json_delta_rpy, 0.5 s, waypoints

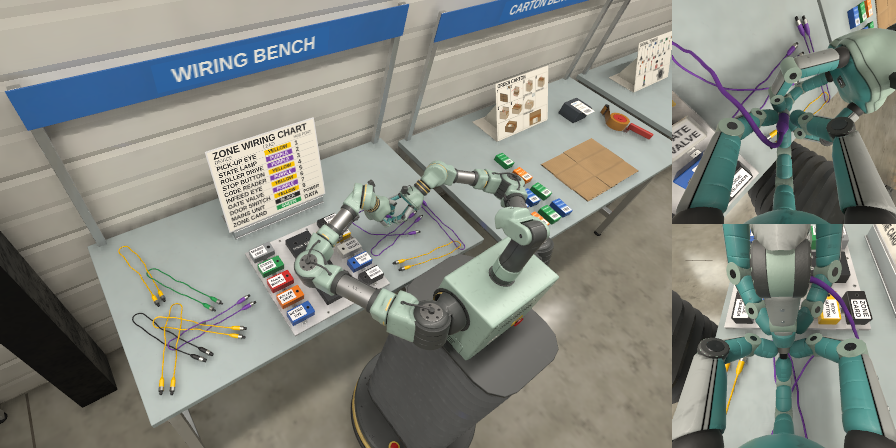R 478 -64 149, 0 78 -63, 85 -33 -41, 11, tips 0 -16 132, 13 8 132, -9 5 130. L 479 -45 182, -2 -63 -77, 0 -77 63, 15, tips 0 16 146, 14 -8 147, -13 -7 147. Base. Camera -163 764 1332, 48 -42 -77, -58 -81 9

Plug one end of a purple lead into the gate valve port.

{"right": {"position": {"x": -0.1, "y": 0.1, "z": 0.0}, "rotation": {"roll": -0.1, "pitch": 0.0, "yaw": 0.0}, "grip": 0.00, "thumb": {"thumb_x": 0.0, "thumb_y": 6.7, "thumb_z": -4.1}, "index": {"index_x": -4.9, "index_y": -6.9, "index_z": -4.1}, "middle": {"middle_x": 2.8, "middle_y": -1.3, "middle_z": -1.8}}, "left": {"position": {"x": -0.1, "y": -0.3, "z": -0.3}, "rotation": {"roll": 0.0, "pitch": -0.1, "yaw": 0.0}, "grip": 0.05, "thumb": {"thumb_x": 0.0, "thumb_y": -7.3, "thumb_z": -1.4}, "index": {"index_x": -5.9, "index_y": 3.6, "index_z": -2.4}, "middle": {"middle_x": 4.5, "middle_y": 2.2, "middle_z": -2.8}}, "base": {"forward": 0.0, "left": -0.2, "turn_left": 0.0}}
